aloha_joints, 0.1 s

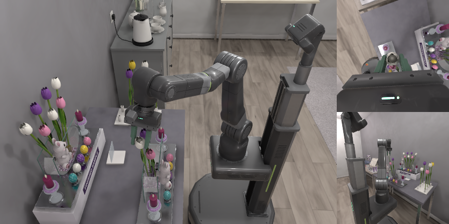R joints -49 26 42 2 96 -26, 471 388 442, 15 22 -96, 96 -25 9, 36. Torso joints 350. Base. Camera 329 1035 1123, 5 -77 -64, -100 -6 -1
[-0.857, 0.462, 0.741, 0.035, 1.672, -0.462, 0.33, 0.350, 0.000, 0.000, 0.000]

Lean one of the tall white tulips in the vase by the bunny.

[-0.847, 0.437, 0.840, 0.037, 1.597, -0.476, 0.31, 0.350, 0.000, 0.000, 0.000]
